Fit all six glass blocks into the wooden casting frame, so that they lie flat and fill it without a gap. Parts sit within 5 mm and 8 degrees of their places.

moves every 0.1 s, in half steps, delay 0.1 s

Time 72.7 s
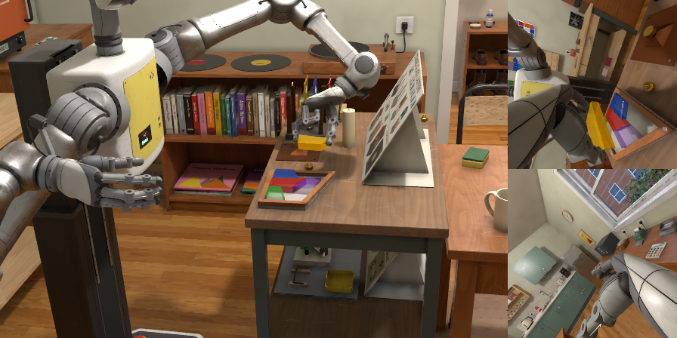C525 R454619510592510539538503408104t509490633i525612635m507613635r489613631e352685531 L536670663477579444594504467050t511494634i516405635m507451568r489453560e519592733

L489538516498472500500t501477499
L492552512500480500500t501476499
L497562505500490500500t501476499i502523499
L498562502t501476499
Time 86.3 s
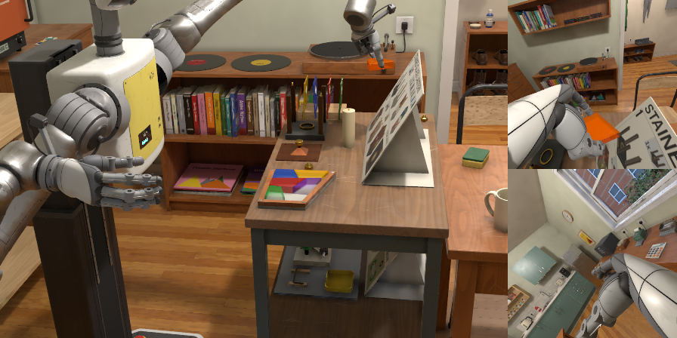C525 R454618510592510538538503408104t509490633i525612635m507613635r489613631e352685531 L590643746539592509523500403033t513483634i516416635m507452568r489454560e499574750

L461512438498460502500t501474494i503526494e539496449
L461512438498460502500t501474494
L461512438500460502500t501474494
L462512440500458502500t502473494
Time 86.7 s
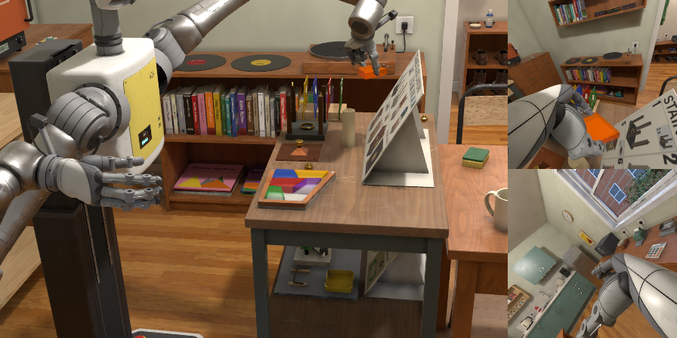C525 R454618510592510538538503408104t509490633i525612635m507613635r489613631e352685531 L584645735536592518546499411033t513483634i516416635m507452568r489454560e506573741

L462512440498458502500t502473494
L462512440498460500500t501474494
L462514440500460500500t501474495
L462512440500460502500t501474494
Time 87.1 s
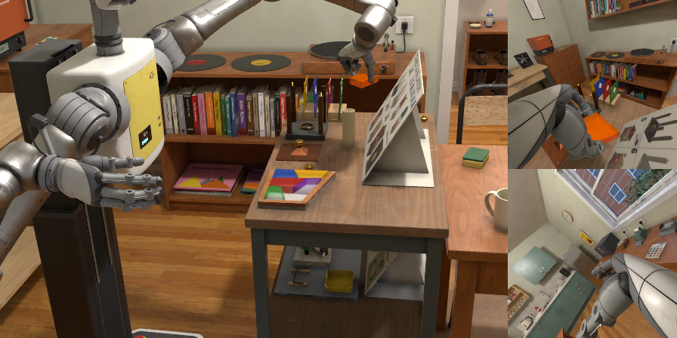C525 R454619510592510538538503408104t509490633i525612635m507613635r489613631e352685531 L575648722529592528571499430033t513483634i516416635m507452568r489454560e512575733

L462512440498458502500t502474494
L462514440498458500500t501474494e523512461
L462514440498460500500t501474495e520502455
L462512440500460500500t501475495e517506462
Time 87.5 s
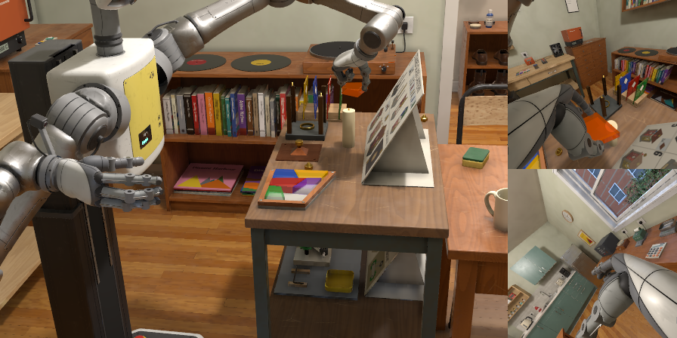C525 R454619510592510538538503408104t509490633i525612635m507613635r489613631e352685531 L568650710519592535588499453033t513483634i516416635m507452568r489454560e517578726

L462510442500460500500t501474495e517516472
L462514444498458502500t501475495e516522478
L462514444498458502500t501474495
L462514444498458500500t501474495
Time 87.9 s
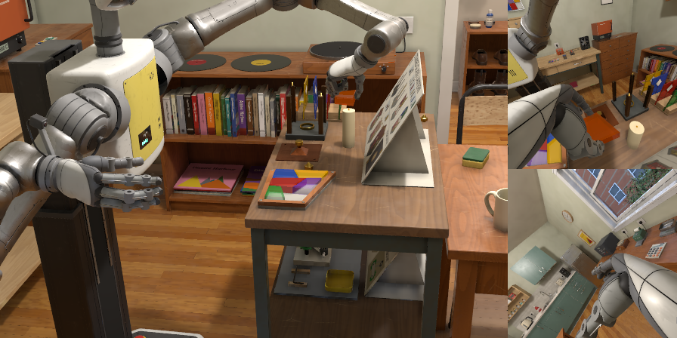C525 R454619509592510538538503408104t509490633i525612635m507613635r489613631e352685531 L560653698508592539598500480033t513483634i516417635m507452568r489454560e520580720

L462512442498460500500t501474495i502525495
L462512442498460500500t501474495
L462512442498460500500t501474495i503525495
L462514444498458500500t501475495
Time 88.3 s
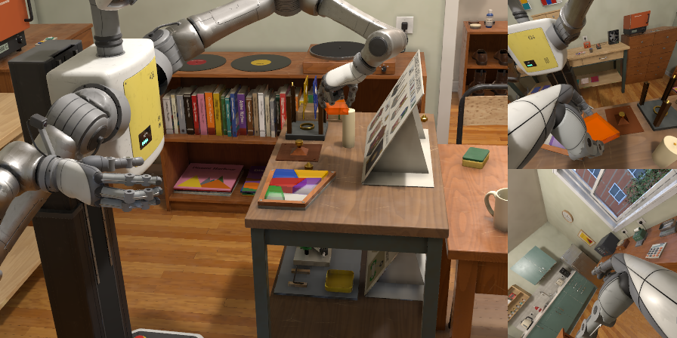C525 R454619509592510538538503408104t509490633i525612635m507613635r489613631e352685531 L553655686498592540600499508033t513483634i515416635m507452568r489454560e522583718

L462514444498458500500t501475495
L462514444498458500500t501475495i502524495
L462512444498458500500t501474495i502525495
L460512445498458500500t501474495
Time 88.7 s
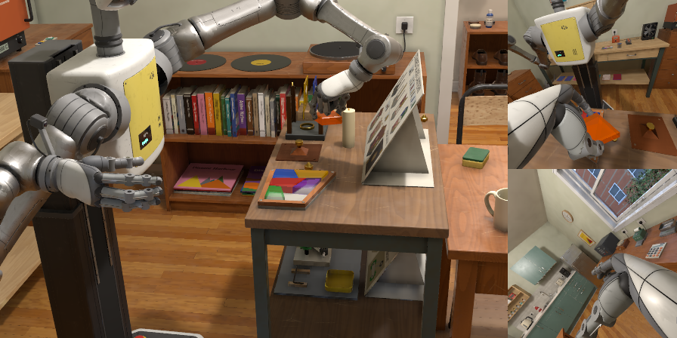C525 R454619509592510538538503408104t509490633i525612635m507613635r489613631e352685531 L545658674487592537593499536033t513483634i516416636m507452568r489454560e523585719

L461512447498458500500t501474495
L461512447498458500500t501475495
L462512444498458500500t501476495
L462512444498458500500t501476495
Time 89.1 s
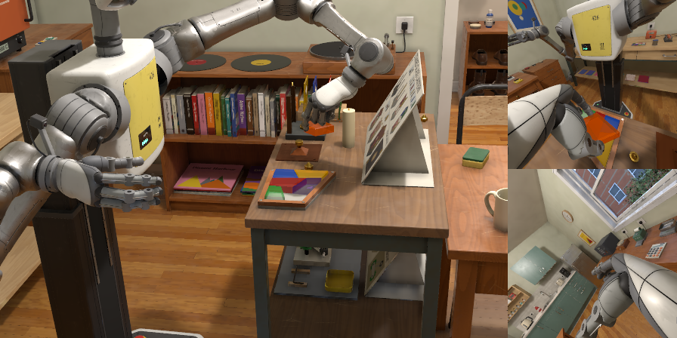C525 R454619509592510538538503408104t509490633i525612635m507613635r489613631e352685531 L538660663477592532579499561033t513483634i516416636m507452568r489454560e522587721

L460512445498458500500t501476495i503524495
L461514447498458500500t501475495
L461518447496458501500t501475495
L461528447496458501500t501474494i502525494
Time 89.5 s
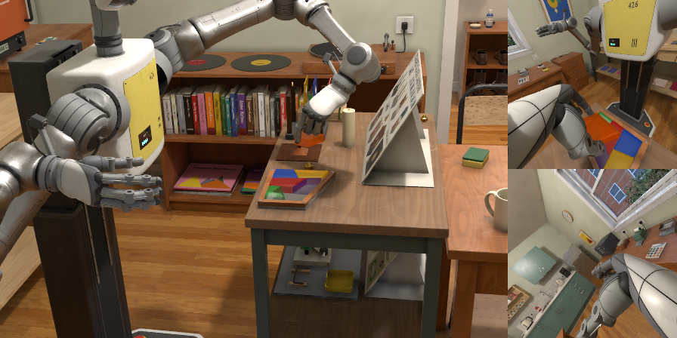C525 R454619509592510538538503408104t509490633i525612635m507613635r489613631e352685531 L530663651469592525559498581033t513483634i517416636m507452568r489454560e522587723

L461538447498458500500t501474494i502526494
L466554454498464500500t501473494
L473572465498472500500t501473494i502527494
L481580477498480500500t501473494
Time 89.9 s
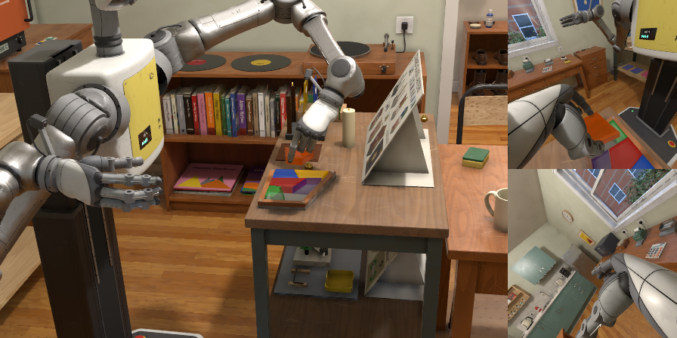C525 R454619509592510538538503408104t509490633i525612635m507613635r489613631e352685531 L523672640464592515536499593033t513483634i517416636m507452568r489454560e522590725

L490576490t501474494
L496556499t501474494i503526494
L496528503t501475495i503525495
Lt501475495i503524495
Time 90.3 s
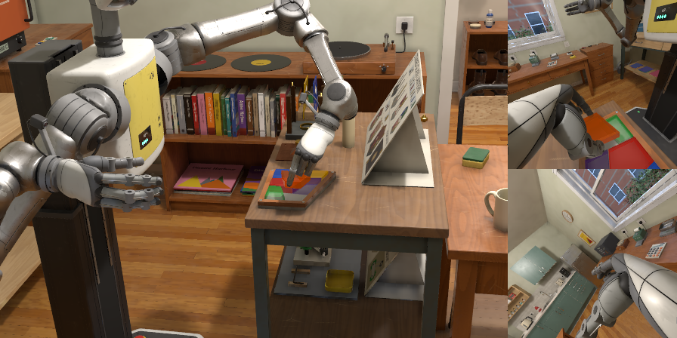C525 R454619509592510538538503408104t509490633i525612635m507613635r489613631e352685531 L522686637462592513530499595033t513483634i516417636m507452568r489454560e524599724

Lt501476495
Lt501476495
Lt501475495
Lt501475495
L498500502t501475495
L499500504t501475495
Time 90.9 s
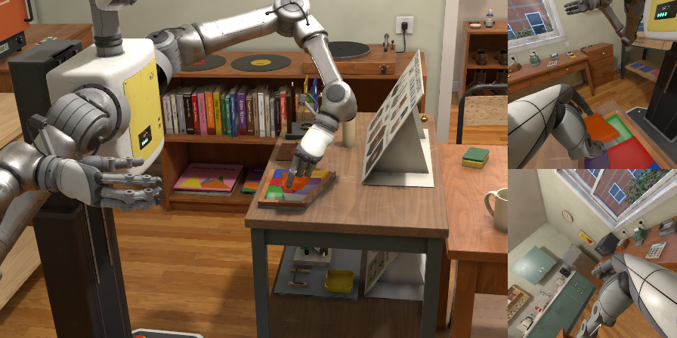C525 R454619509592510538538503408104t509490633i525612635m507613635r489613631e352685531 L521686637462592512530499595033t513483634i516416636m507452568r489454560e524599724

Lt501475495
Lt501475495
Lt501475495
L498500500t501475495
L500510500t501475495
L500518500t501475495
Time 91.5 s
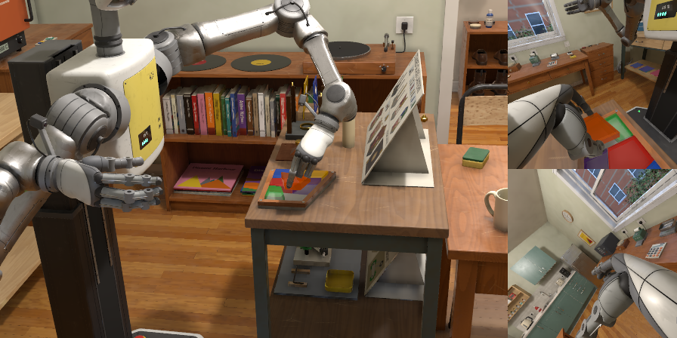C525 R454619509592510538538503408104t509490633i525612635m507613635r489613631e352685531 L521686638462592512530499595033t513483634i516416636m507452568r489454560e524600724

L498514502t501475495
L498504502500500498500t501475495
Lt501475495
Lt501475495
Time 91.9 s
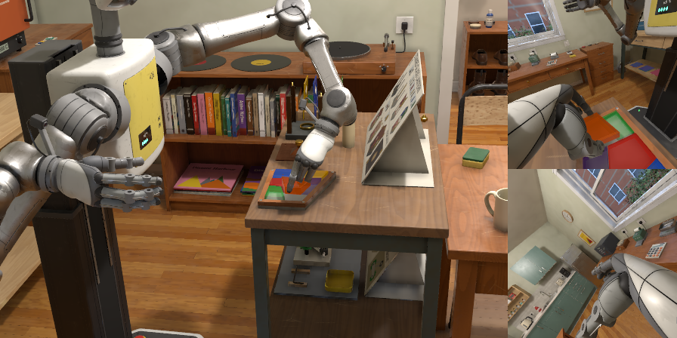C525 R454619509592510538538503408104t509490633i525612635m507613635r489613631e352685531 L522689638463592512530499595033t513483634i516416636m507452568r489454560e525601724

L498498502t501475495
Lt501475495
Lt501475495
L498502502500496500500t501475495
L498506502498494498500t501475495
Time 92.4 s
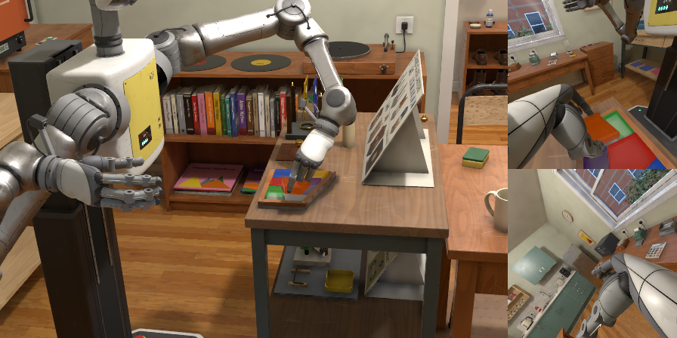C525 R454619509592510538538503408104t509490633i525612635m507613635r489613631e352685531 L522689638463592512530499595033t513483634i516416636m507452568r489454560e525601724

L499508504t501475495
L498508502t501475495
L498510502t501475495
L496510501t500481497i502519497
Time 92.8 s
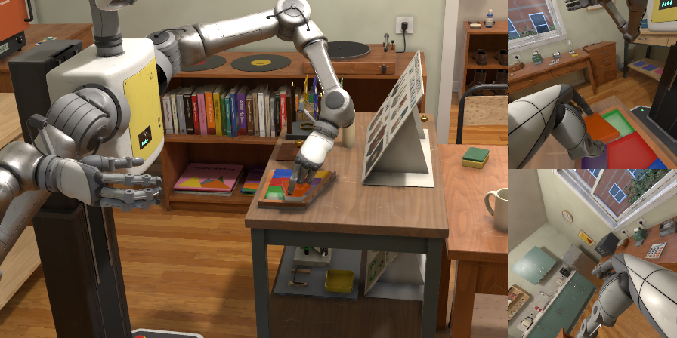C525 R454619510592510538538503408104t509490633i525612635m507613635r489613631e352685531 L522692638463592511528500596033t513483634i516416636m507452568r489454560e525603725

Lt500494499i501506499
L498500502t500501500i500499500
L498498502
Lt500501500
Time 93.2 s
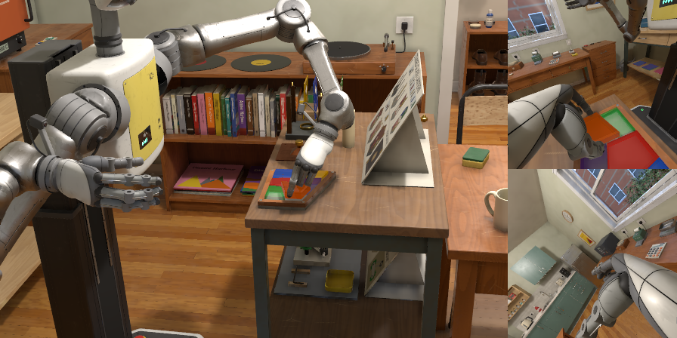C525 R454619509592510538538503408104t509490633i525612635m507613635r489613631e352685531 L522693638464592511528500596035t513484634i516414636m507452568r489454560e525603725

Lt500501500i500500499
Lt500503500i500497500m500501504r500501504
Lt499505500i500494500m500501506r501503507
Lm500500508r501503507
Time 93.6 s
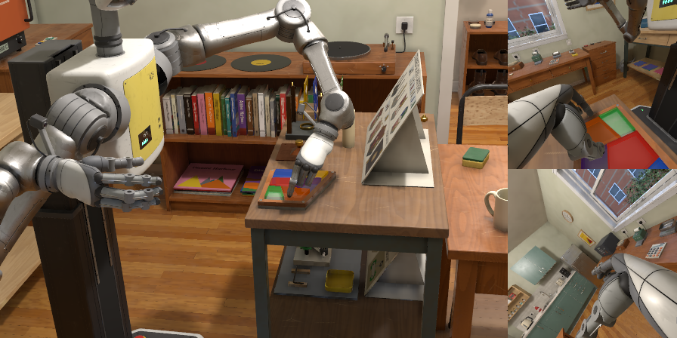C525 R454619509592510538538503408104t509490633i525612635m507613635r489613631e352685531 L522692638463592511528500596036t513485634i516414635m507452569r489454561e525603725

Lm500500507r500501506
Lm500500506r500500504
L498498502r500500503
Lr500500502
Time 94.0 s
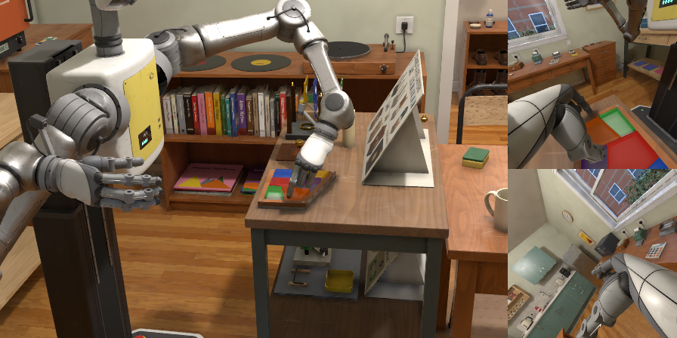C525 R454619509592510538538503408104t509490633i525612635m507613635r489613631e352685531 L522692638463592511528500596042t512489634i516409635m507453579r489457570e525603725

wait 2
L498484502
L499470504500498500500
L499452515500494500500
L498440531498488502500t500502500i500497500
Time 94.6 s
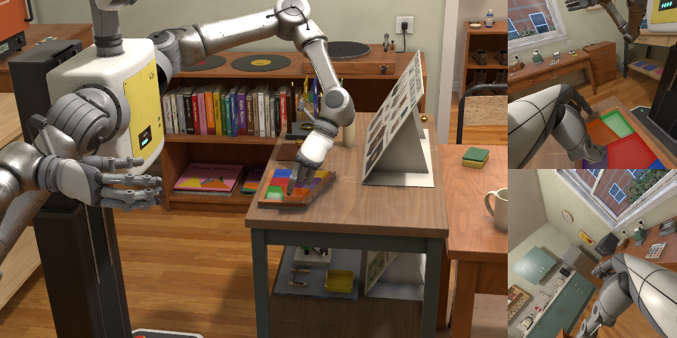C525 R454619509592510538538503408104t509490633i525612635m507613635r489613631e352685531 L522690638463592510527500596043t512490634i516409635m507453580r489457571e524602726

L495440558496478503500t499506500i500494500
L496446580496470503500t499509500i500491500
L494458595497466505500t498510500i500490500
L495464597497464505500t498511500i500489500
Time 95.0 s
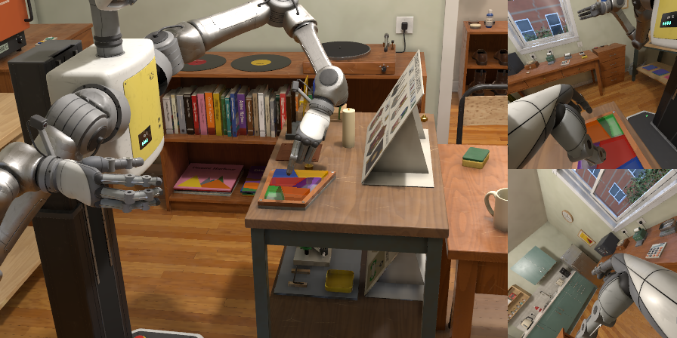C525 R454619509592510539538503408104t509490633i525612635m507613635r489613631e352685531 L521678648461592503513502599051t511495634i516403635m507453580r489457571e515594740

L494470595496464503500t498510500i500490500
L494470595496464503500
L493470595495464503500
L492470593495466503500
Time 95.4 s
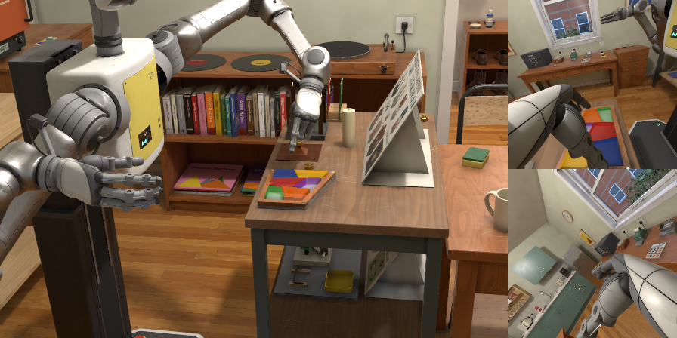C525 R454619510592510538538503408104t509490633i525612635m507613635r489613631e352685531 L520671667461591490487505599070t509508634i516390635m507453580r489457571e496591761

L491470589496468503500
L493472585496468503500
L494476573496472503500
L496482560496478501500
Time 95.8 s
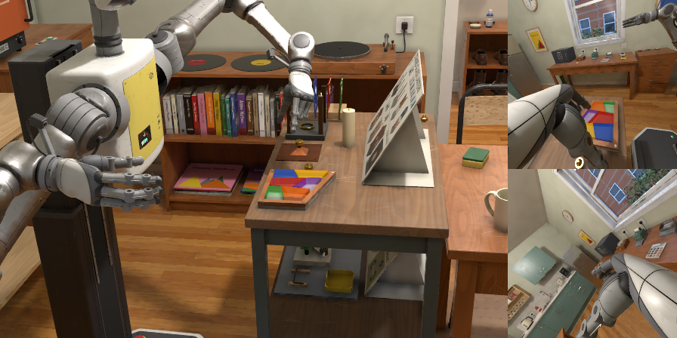C525 R454618510592510538538503408104t509490633i525612635m507613635r489613631e352685531 L519665685463590478463508593070t509508634i516391635m507453580r489457571e474590775

L496486542498484500500
L496490529500488500500
L497492515
L499496504
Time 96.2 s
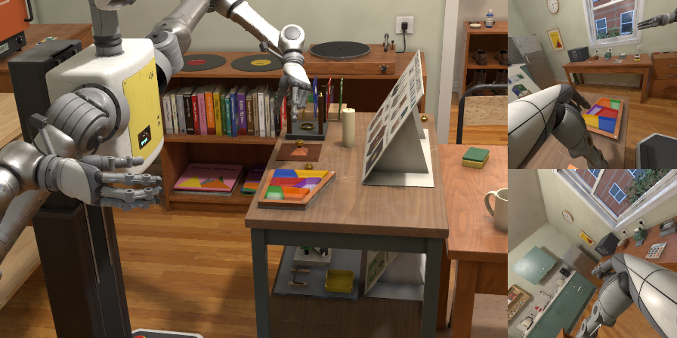C525 R454618510592510538538503408104t509490633i525612635m507613635r489613631e352685530 L518662695467590471451510587070t509508634i516391635m507453580r489457571e461591780

hold
hold
hold
hold
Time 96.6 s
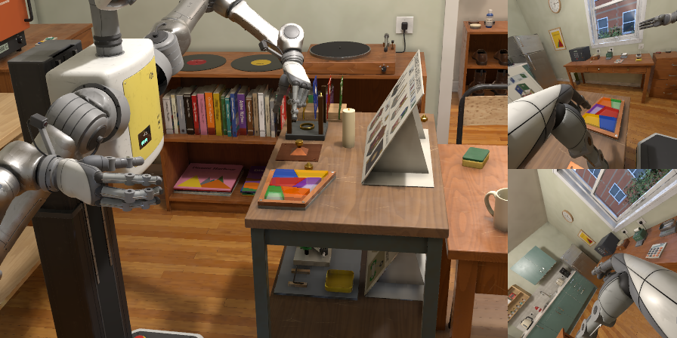C525 R454618510592510538538503408104t509490633i525612635m507613635r489613631e352685530 L518662695467590471451510586070t509508634i516391635m507453580r489457571e460591780

L496498499
hold
hold
hold
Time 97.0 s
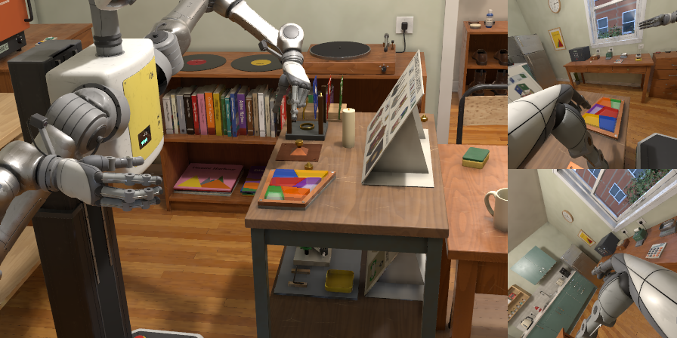C525 R454618510592510538538503408104t509490633i525612635m507613635r489613631e352685530 L518662695467590471451509586070t509508634i516391635m507453580r489457571e460591780

hold
hold
hold
hold
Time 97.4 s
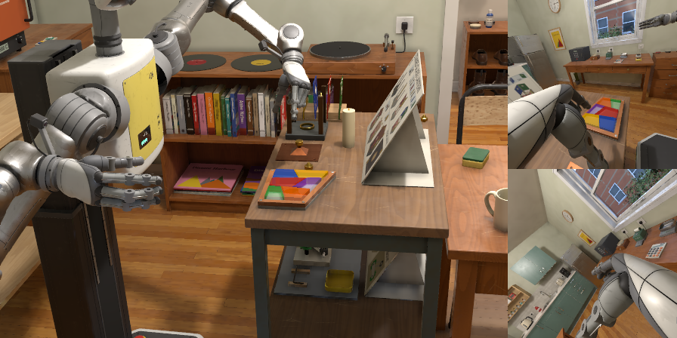C525 R454618510592510538538503408104t509490633i525612635m507613635r489613631e352685530 L518662695467590471451509586070t509508634i516391635m507453580r489457571e460591780

done
